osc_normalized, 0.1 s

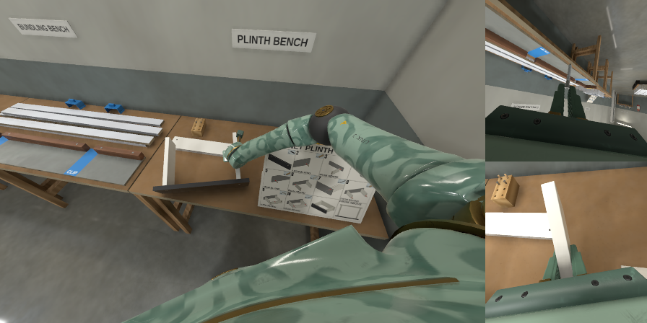R 589 -167 100, 65 -16 -74, -23 -97 1, 18. L 497 672 243, 80 21 -56, -26 97 0, 9. Base. Head -20 51. Camera 103 -26 673, 59 -21 -78, -33 -94 0

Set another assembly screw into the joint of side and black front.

[0.033, -0.010, -0.047, 0.025, 0.085, -0.001, 1.00, 0.000, 0.000, 0.000, 0.000, 0.000, 0.000, 1.00, 0.000, 0.000, 0.000, 0.000, 0.000]
